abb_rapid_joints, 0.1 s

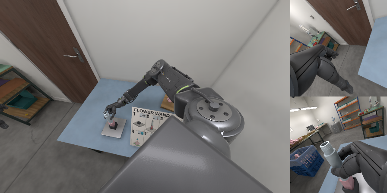R joints 75 36 -129 74 -153 -44 -68, 474 -80 164, -49 76 -43, 84 54 0, 20, tips 13 23 104, 19 54 105, 5 57 105, -9 36 47, -18 35 43. L joints 114 49 -109 105 73 -65 61, 575 198 425, 0 0 -100, -100 0 0, 81, tips 13 10 103, 18 -89 104, 3 -90 105, -11 -90 102, -24 -88 86. Torso joints 837. Base. Head -44 51. Camera 109 -53 741, 44 -44 -78, -70 -72 0
T_ROB_R: MoveAbsJ [75.1,36.5,-129.4,73.8,-152.7,-43.8,-67.8], vmax, fine, tool0;
T_ROB_R: g_MoveTo 20.5;
T_ROB_R: Set_thumb [12.5,22.6,104.4];
T_ROB_R: Set_index [19.2,54.5,105.1];
T_ROB_R: Set_middle [5.1,56.9,105.3];
T_ROB_R: Set_ring [-8.9,36.3,46.7];
T_ROB_R: Set_little [-18.3,34.9,42.7];
T_ROB_L: MoveAbsJ [114.3,49.1,-109.5,105.2,72.8,-64.8,61.4], vmax, fine, tool0;
T_ROB_L: g_MoveTo 80.6;
T_ROB_L: Set_thumb [12.7,10.4,103.3];
T_ROB_L: Set_index [17.7,-89.1,104.2];
T_ROB_L: Set_middle [3.4,-89.6,105.2];
T_ROB_L: Set_ring [-10.5,-90.1,102.1];
T_ROB_L: Set_little [-23.7,-87.9,85.7];
Set_torso [837.3];
Set_base [0.0,0.0,0.0];
Set_head [-44.3,51.4];

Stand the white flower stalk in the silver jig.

T_ROB_R: MoveAbsJ [72.9,36.0,-128.6,72.0,-152.1,-43.6,-69.2], vmax, fine, tool0;
T_ROB_R: g_MoveTo 5.6;
T_ROB_R: Set_thumb [14.6,42.4,98.4];
T_ROB_R: Set_index [18.2,45.3,102.4];
T_ROB_R: Set_middle [4.6,45.5,101.0];
T_ROB_R: Set_ring [-9.1,36.5,46.3];
T_ROB_R: Set_little [-17.9,34.9,42.8];
T_ROB_L: MoveAbsJ [114.3,49.1,-109.5,105.2,72.8,-64.7,61.4], vmax, fine, tool0;
